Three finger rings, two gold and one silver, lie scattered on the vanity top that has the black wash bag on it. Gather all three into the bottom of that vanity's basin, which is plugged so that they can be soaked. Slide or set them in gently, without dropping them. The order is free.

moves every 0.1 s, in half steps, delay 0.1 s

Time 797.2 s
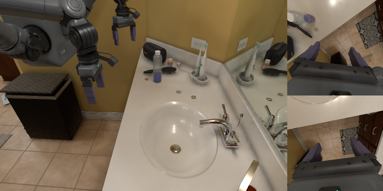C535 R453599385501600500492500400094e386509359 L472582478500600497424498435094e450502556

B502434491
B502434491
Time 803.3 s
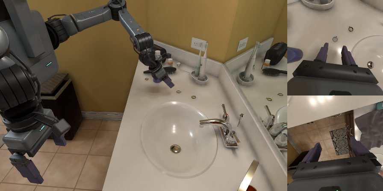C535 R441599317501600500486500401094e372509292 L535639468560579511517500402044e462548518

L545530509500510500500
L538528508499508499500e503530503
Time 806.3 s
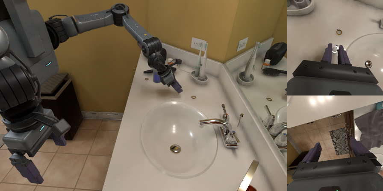C535 R441599317501600500486500401094e372509292 L545642455561579501500500400022e466554513

L489500399499518501500
L487504398500520503500
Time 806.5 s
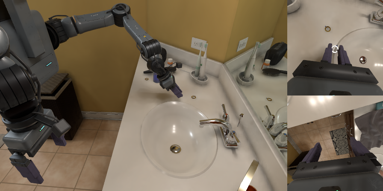C535 R441599317501600500486500401094e372509292 L544642444560580496493500400022e468553507

L486506399501520501500
L487512401500520500500
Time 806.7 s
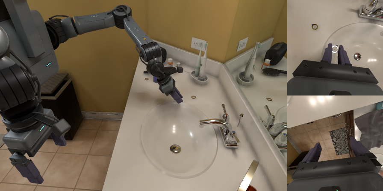C535 R441599317501600500486500401094e372509292 L542643433559580492486500401022e470554500

L488520402500520500500e512514438
L487528406499520501500e512516435
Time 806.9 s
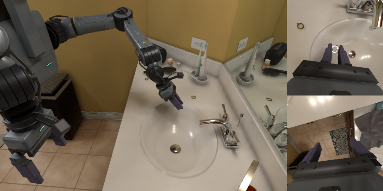C535 R441599317501600500486500401094e372509292 L541645422558580487478500402022e472555493

L486536408499520501500
L487546412501520501500
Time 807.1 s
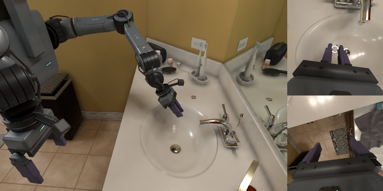C535 R441599317501600500486500401094e372509292 L540648411556581483471500404022e473557486

L488554416501522501500
L488558419500522500500
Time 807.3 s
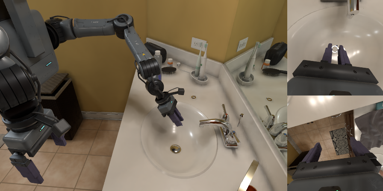C535 R441599317501600500486500401094e372509292 L538654401554581479463500407022e474561479

L490560423500520500500
L488562425500520500500
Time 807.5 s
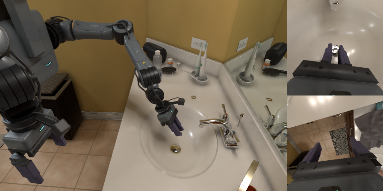C535 R441599317501600500486500401094e372509292 L537660392552581474455500411022e473566472

L490560429499520501500
L492550446499516501500
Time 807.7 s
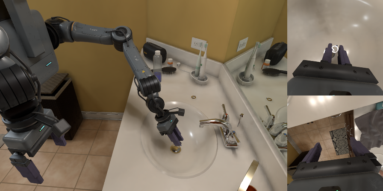C535 R441599317501600500486500401094e372509292 L536667384550582471449500414022e472571464

L495540466500510500500
L497536483
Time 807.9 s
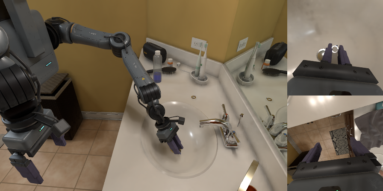C535 R441599317501600500486500401094e372509292 L535673378547582468444500417022e470576458

L497536489500502500500
L499536493
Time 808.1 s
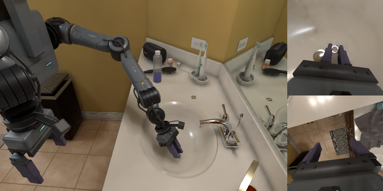C535 R441599317501600500486500401094e372509292 L535677377547582467443500418022e469580455

L499532496500500500511
L500520500
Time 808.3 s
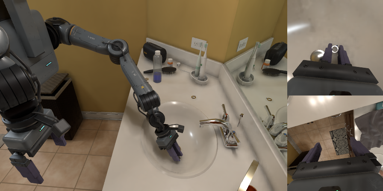C535 R441599317501600500486500401094e372509292 L535681376547582467443500418022e468583453

hold
hold
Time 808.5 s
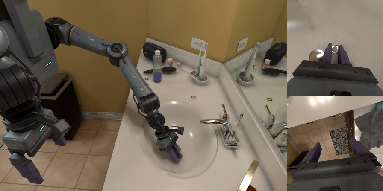C535 R441599317501600500486500401094e372509292 L535682376547582467443500418022e467585452

hold
hold
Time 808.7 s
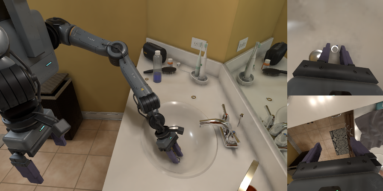C535 R441599317501600500486500401094e372509292 L535682376547582467443500418033e467585452

hold
hold
L503476503
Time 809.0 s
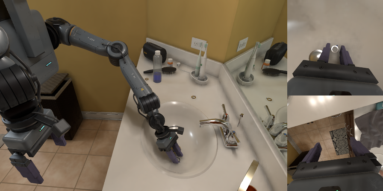C535 R441599317501600500486500401094e372509292 L535682376547582467443500418033e467585452

L504452507
L511440520500496500500e518448530
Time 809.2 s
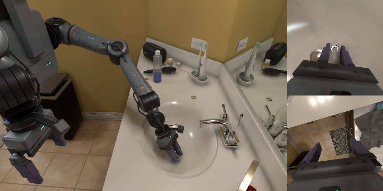C535 R440599317501600500486500401094e372509292 L535679376547582467443500418033e467583453

L515440536499492499511
L522436554500488497500
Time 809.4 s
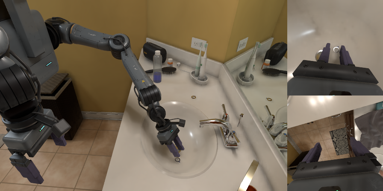C535 R441599317501600500486500401094e372509292 L536672379548582468444500417033e470578456

L529432567499486499500
L533428574499486499500
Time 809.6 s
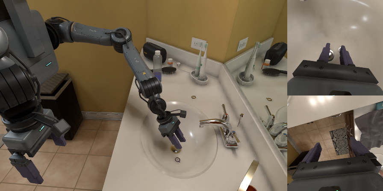C535 R441599317501600500486500401094e372509292 L539664386551581470449500414041e472572462

L532430575499484499500
L533434577499484499500
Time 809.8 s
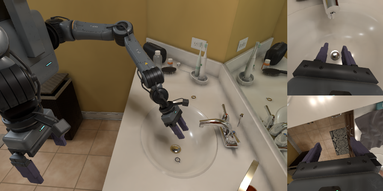C535 R441599317501600500486501401094e372509291 L542656394553580473454500411044e473567470

L534442581500484497500
L536450585500484497500e498464552
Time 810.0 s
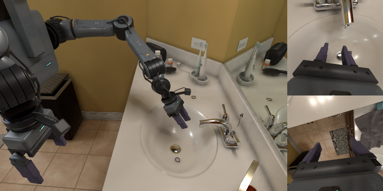C535 R441599317501600500486500401094e372509291 L546649403555580476459500409044e474562477

L539458588499484499500e495466549
L540468592499484499500e494478551
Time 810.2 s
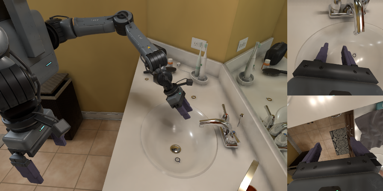C535 R441599317501600500486500401094e372509291 L550644413557579479465500406044e473558483

L541478597500484497500
L541486600500484497500
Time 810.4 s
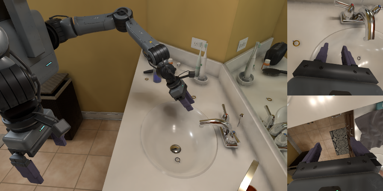C535 R441599317501600500486500401094e372509291 L555641423559579482471500404044e473555489

L541492600500486497500
L541496600500486497500
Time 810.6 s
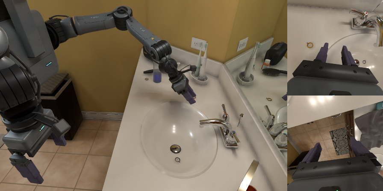C535 R441599317501600500486500401094e371509292 L559639434561578486477500403044e472555495

L540498595500486497500
L533500577499488499500
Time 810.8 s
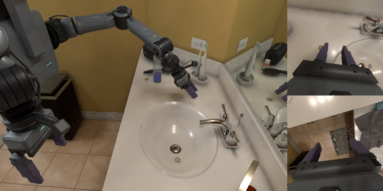C535 R441599317501600500486500401094e371509292 L564639446562577489482500402044e470555500

L523498555500490500500
L512498530
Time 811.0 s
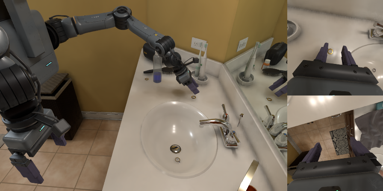C535 R441599317501600500486500401094e372509292 L567639454563577491486500401044e470556503

hold
hold
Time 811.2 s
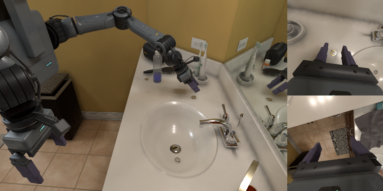C535 R441599317501600500486500401094e372509292 L568639456563577492488500401044e469556504

hold
L499522504
L498542507
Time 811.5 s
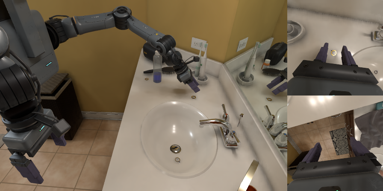C535 R441599317501600500486500401094e372509292 L568639456563577492488500401044e469556504

L497548508
L499540504e501518496
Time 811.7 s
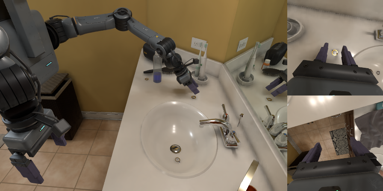C535 R441599317501600500486500401094e372509292 L568643457563577493488500401044e470559504

L500534503e503512492
L501526501
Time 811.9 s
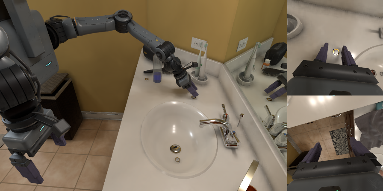C535 R441599317501600500486500401094e372509292 L568648457563577492488500401044e470561503

L499514501
hold
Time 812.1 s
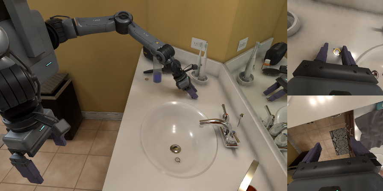C535 R441599317501600500486500401094e372509292 L568651458563577492488500401044e470562502

hold
L500502500500500500460
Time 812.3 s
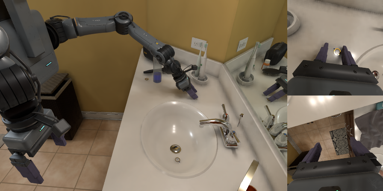C535 R441599317501600500486500401094e372509292 L568651458563577492488500401044e470562502

L500502500500500500460
L500502500500500500460
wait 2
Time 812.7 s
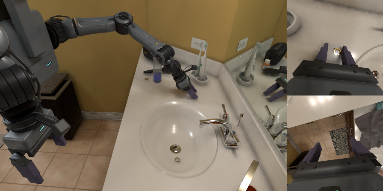C535 R441599317501600500486500401094e372509292 L568651458563577492488500401042e470562503

L499502499500500500465
hold
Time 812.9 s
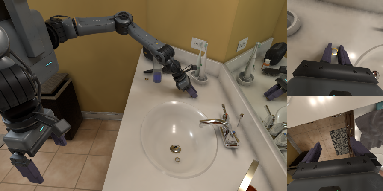C535 R441599317501600500486500401094e372509292 L568651458563577492488500401024e470562503

hold
L500500500
L499484496
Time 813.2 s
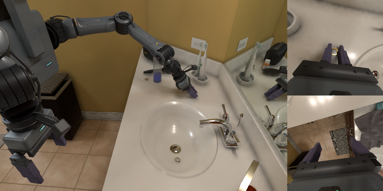C535 R441599317501600500486500401094e372509292 L568651458564577492488500401023e470562503

L497464494
L499454496
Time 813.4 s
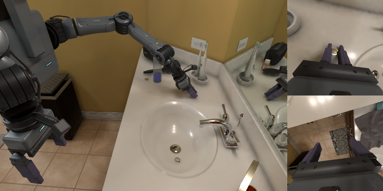C535 R441599317501600500486500401094e372509292 L567650457563577492488500401023e470562503

L499460496
L499478496
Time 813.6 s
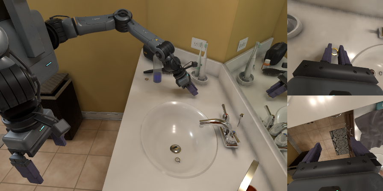C535 R441599317501600500486500401094e372509292 L567645457564577492488500401023e469559504

hold
L500500500
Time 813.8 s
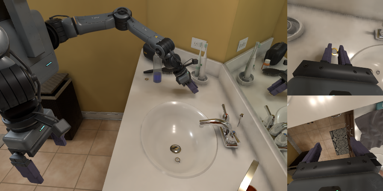C535 R441599317501600500486500401094e372509292 L567642456563577492488500401023e469557504

hold
hold
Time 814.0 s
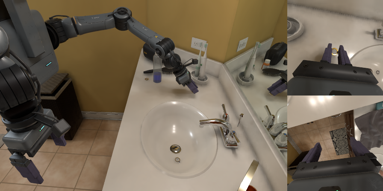C535 R441599317501600500486500401094e372509292 L567642456563577492488500401023e469557504

hold
L488500476500504500500
L474500450501508501500
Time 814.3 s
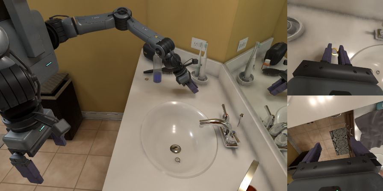C535 R441599317501600500486500401094e372509292 L567642456563577492488500401023e469557504

L461504429500510503500
L454508416500512503500
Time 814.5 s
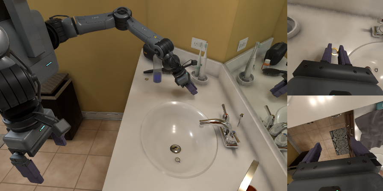C535 R441599317501600500486500401094e372509292 L564642451563577491485500401023e470557503

L452518413501514504500e509496463
L453528415501514504500
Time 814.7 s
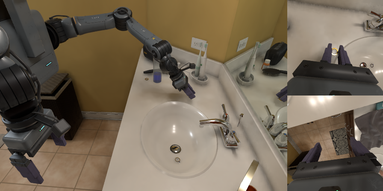C535 R441599317501600500486500401094e372509292 L559643442562578488480500402023e470557501

L457540419501516504500
L457554425501516504500
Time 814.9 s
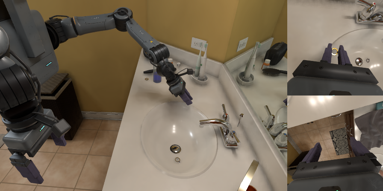C535 R441599317501600500486500401094e372509292 L554646432560579485475500403023e472557496

L460564430500514503500
L465570436500514503500
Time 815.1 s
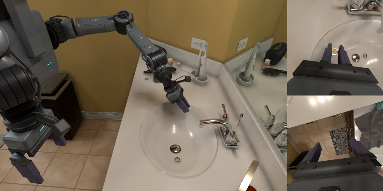C535 R441599317501600500486500401094e372509292 L549652424557580482469500405023e473560491

L468572442501514504500
L470570446500512503500
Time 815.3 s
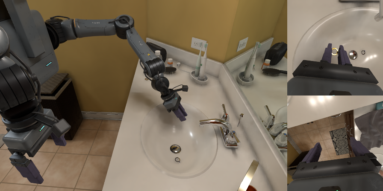C535 R441599317501600500486500401094e372509292 L545660416555581479464500407023e473565486

L476560459501510501500
L485548473501506501500
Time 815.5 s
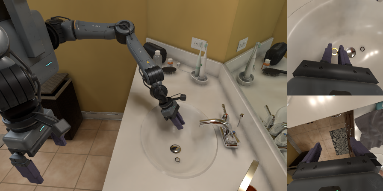C535 R441599317501600500486500401094e372509292 L542668410553582476459500409023e473570481

L492540483500504500500
L493538490
